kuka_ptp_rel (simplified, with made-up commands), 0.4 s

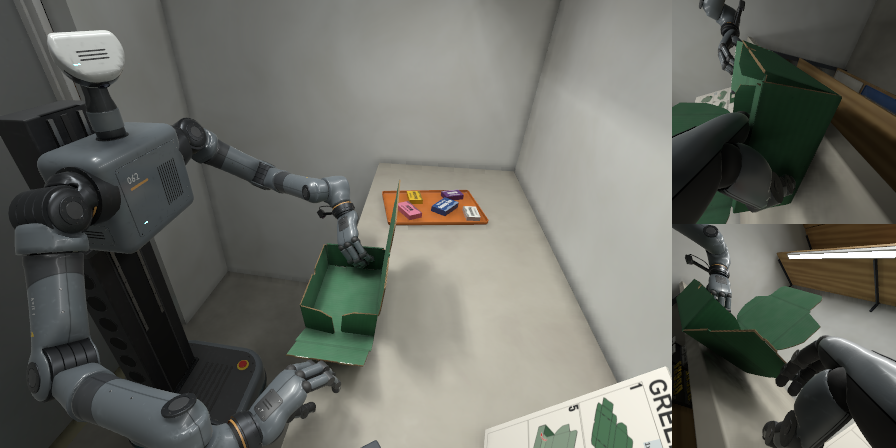R joints 10 34 17 88 104 -68 -75, 608 -326 897, 50 51 -70, 35 62 70, 40, tips 17 18 123, 26 75 125, 6 75 124, -15 75 120. L joints 30 41 -33 105 61 -53 -63, 638 97 879, 61 -4 -79, 4 100 -2, 3, tips 16 -43 122, 25 -63 123, 6 -63 124, -14 -63 120. Torso joints 622. Base. Camera 729 -674 1483, -18 83 -53, 98 20 -3

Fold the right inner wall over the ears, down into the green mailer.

R: PTP_REL {A1 -0.42, A2 0.03, A3 0.13, A4 0.66, A5 0.03, A6 0.06, A7 0.30}
R: GRIP(40.8)
L: GRIP(0.0)
